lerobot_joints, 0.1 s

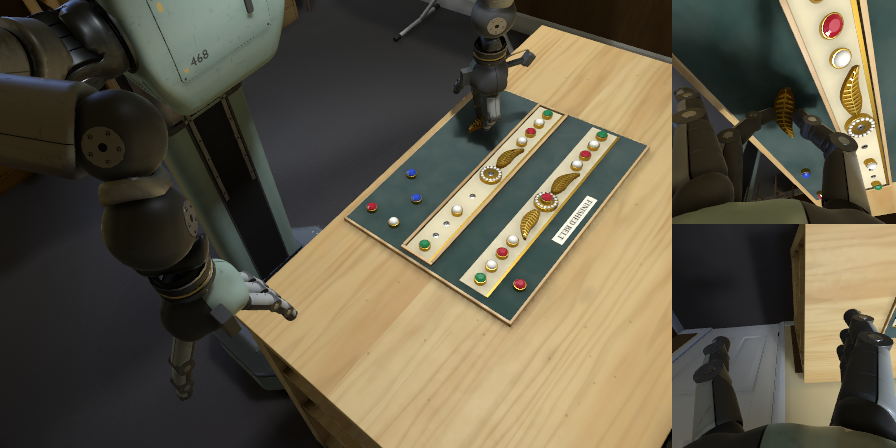R joints -39 136 40 106 -71 30 51, 510 -326 264, 0 0 -100, 0 100 0, 126, tips 0 -75 145, 23 74 147, 0 74 147, -23 74 147. L joints 106 71 -123 120 -72 -4 -77, 406 375 61, 0 0 -100, 83 -56 0, 17, tips 0 19 145, 23 -95 135, 0 -16 147, -23 -97 133. Torso joints 726. Base. Camera 849 -377 822, -51 36 -78, 71 69 -15
{"right_j1.pos": -39.3, "right_j2.pos": 135.5, "right_j3.pos": 40.4, "right_j4.pos": 106.1, "right_j5.pos": -71.2, "right_j6.pos": 29.6, "right_j7.pos": 51.2, "right_grip.pos": 100, "right_thumb_x.pos": 0.0, "right_thumb_y.pos": -75.3, "right_thumb_z.pos": 145.1, "right_index_x.pos": 23.0, "right_index_y.pos": 73.6, "right_index_z.pos": 146.7, "right_middle_x.pos": 0.0, "right_middle_y.pos": 73.6, "right_middle_z.pos": 146.7, "right_ring_x.pos": -23.0, "right_ring_y.pos": 73.6, "right_ring_z.pos": 146.7, "left_j1.pos": 106.1, "left_j2.pos": 71.0, "left_j3.pos": -123.2, "left_j4.pos": 120.1, "left_j5.pos": -71.7, "left_j6.pos": -4.4, "left_j7.pos": -77.0, "left_grip.pos": 14, "left_thumb_x.pos": 0.0, "left_thumb_y.pos": 18.8, "left_thumb_z.pos": 145.5, "left_index_x.pos": 23.0, "left_index_y.pos": -95.4, "left_index_z.pos": 135.3, "left_middle_x.pos": 0.0, "left_middle_y.pos": -16.0, "left_middle_z.pos": 146.9, "left_ring_x.pos": -23.0, "left_ring_y.pos": -97.1, "left_ring_z.pos": 133.1, "t1.pos": 725.7, "forward.pos": 0.0, "left.pos": 0.0, "turn_left.pos": 0.0}

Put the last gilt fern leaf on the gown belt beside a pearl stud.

{"right_j1.pos": -39.4, "right_j2.pos": 135.6, "right_j3.pos": 40.3, "right_j4.pos": 106.0, "right_j5.pos": -71.2, "right_j6.pos": 29.6, "right_j7.pos": 51.2, "right_grip.pos": 100, "right_thumb_x.pos": 0.0, "right_thumb_y.pos": -75.3, "right_thumb_z.pos": 145.1, "right_index_x.pos": 23.0, "right_index_y.pos": 73.6, "right_index_z.pos": 146.8, "right_middle_x.pos": 0.0, "right_middle_y.pos": 73.6, "right_middle_z.pos": 146.8, "right_ring_x.pos": -23.0, "right_ring_y.pos": 73.6, "right_ring_z.pos": 146.8, "left_j1.pos": 103.8, "left_j2.pos": 62.9, "left_j3.pos": -120.3, "left_j4.pos": 118.6, "left_j5.pos": -71.2, "left_j6.pos": -3.0, "left_j7.pos": -61.3, "left_grip.pos": 2, "left_thumb_x.pos": 0.0, "left_thumb_y.pos": 16.0, "left_thumb_z.pos": 145.4, "left_index_x.pos": 23.0, "left_index_y.pos": -99.4, "left_index_z.pos": 131.7, "left_middle_x.pos": 0.0, "left_middle_y.pos": -12.6, "left_middle_z.pos": 146.3, "left_ring_x.pos": -23.0, "left_ring_y.pos": -97.1, "left_ring_z.pos": 133.1, "t1.pos": 725.7, "forward.pos": 0.0, "left.pos": -0.1, "turn_left.pos": 0.0}
